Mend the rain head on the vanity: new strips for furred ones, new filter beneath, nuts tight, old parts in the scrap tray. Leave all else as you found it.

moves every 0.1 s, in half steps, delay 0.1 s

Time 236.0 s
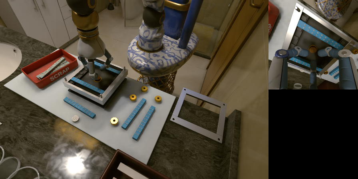C549 R466599359500600500588500453028t500478633i519511633m481511633e506506424

R498504499502502501500
R496508499
R496520499
R498530499
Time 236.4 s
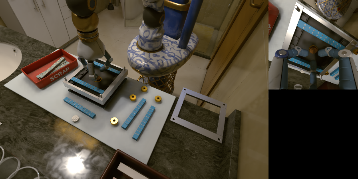C549 R466601359500600500588500453028t500478633i519511633m481511633e505506423

R500536500
R500534500
R500520500
hold
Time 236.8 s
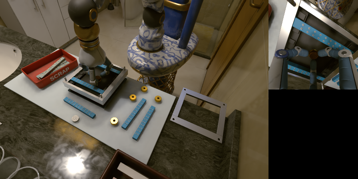C549 R466608359500600501588500453028t500478633i519511633m482511633e503508421

Ri501500500m499500500
R500502500
Rt500502500i498498500m502498500
Rt500505500i496497500m504497500
Ri496497500m504497500
Rt500504500i500499500m502499500
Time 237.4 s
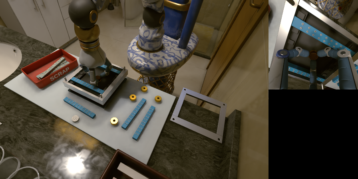C549 R466608359500600500588500453022t500482633i517510633m484509633e503508421

Rt500499500i499499499
Rt500502498i494497496m506497496
Rt500503498
R499500502i494497497
Rt500503498i494497497m506497497
Rt500504498i494496497m507496496
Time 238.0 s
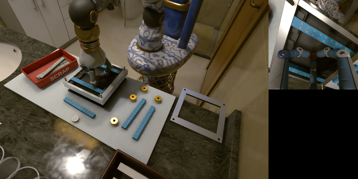C549 R466608359500600500588500453019t500483632i515509632m485509632e503508421

Ri493496497m508496496
Rt500504498i492496496m508495495
R500494500t500505497i492495495m509495494
R500488500i491495495m510494494
R500478500t500506496i491495494
R500470500i490495493m510494493
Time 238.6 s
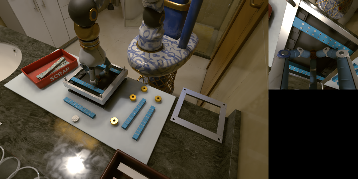C549 R466605359500600500588500453018t500483632i515508632m486508632e504507422

R500462500t500507496i489495493m510494493
R500462500t500508495i489494492m511494492
R500476500i488494492m511493492
hold
